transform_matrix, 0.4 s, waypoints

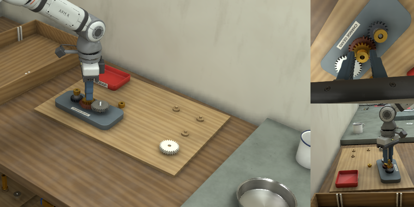R 598 -126 83, 0 0 -100, 70 72 0, 27. Base. Camera -466 -998 948, 72 43 -54, 55 -83 9
matrix: -0.715 0.699 0.001 0.598 0.699 0.715 0.001 -0.126 0.000 0.001 -1.000 0.083; gripper: 0.027
base: 0.000 0.000 0.000

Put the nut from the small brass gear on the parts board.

matrix: 0.105 0.994 0.004 0.598 0.994 -0.105 0.008 -0.126 0.008 0.003 -1.000 0.083
